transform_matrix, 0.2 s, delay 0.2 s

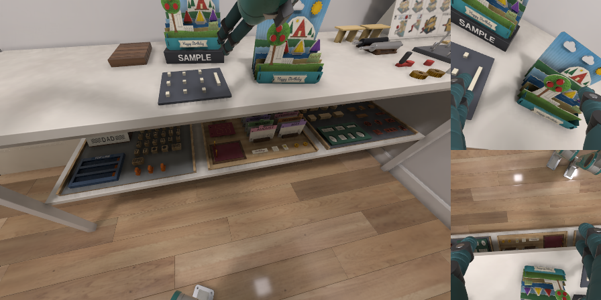R 436 -215 275, 0 0 -100, -48 88 0, 125, tips 0 -70 146, 12 72 147, -12 71 147. L 565 86 152, 84 26 -48, 49 -77 42, 126, tips 0 75 146, 12 -73 147, -12 -74 147. Base. Head 18 50. Camera 181 24 219, 61 20 -77, 31 -95 0
right matrix: -0.879 -0.476 0.000 0.436 -0.476 0.879 -0.003 -0.215 0.002 -0.003 -1.000 0.275; gripper: 0.125; thumb: 0.000 -0.070 0.146; index: 0.012 0.072 0.147; middle: -0.012 0.071 0.147
left matrix: 0.259 0.485 0.835 0.565 0.588 -0.765 0.262 0.086 0.767 0.423 -0.483 0.152; gripper: 0.126; thumb: 0.000 0.075 0.146; index: 0.012 -0.073 0.147; middle: -0.012 -0.074 0.147
base: 0.000 0.000 0.000
head: 0.318 0.874

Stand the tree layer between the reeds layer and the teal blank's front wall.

right matrix: -0.879 -0.477 0.000 0.436 -0.477 0.879 -0.004 -0.215 0.002 -0.004 -1.000 0.275; gripper: 0.126; thumb: 0.000 -0.075 0.145; index: 0.012 0.074 0.146; middle: -0.012 0.074 0.146
left matrix: 0.260 0.691 0.674 0.530 0.829 -0.518 0.210 0.121 0.494 0.504 -0.708 0.183; thumb: 0.000 0.075 0.145; middle: -0.012 -0.073 0.147
